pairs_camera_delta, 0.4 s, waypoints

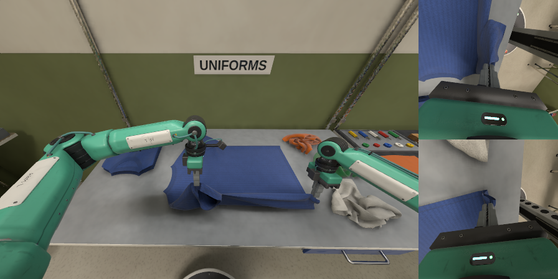R 441 224 578, 0 93 38, 0 38 -93, 2. L -46 157 519, -1 93 38, 0 38 -93, 2. Base. Head 0 40. Camera 1435, 0 -76 -64

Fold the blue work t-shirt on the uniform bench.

R: position x=+0 y=-13 z=+23 rotation rx=-6.6 ry=+0.1 rz=-0.1 grip=-2 | L: position x=-1 y=-28 z=+49 rotation rx=-6.4 ry=-0.1 rz=+0.0 grip=-2 | base forward=+0 left=+0 turn_left=+0.0
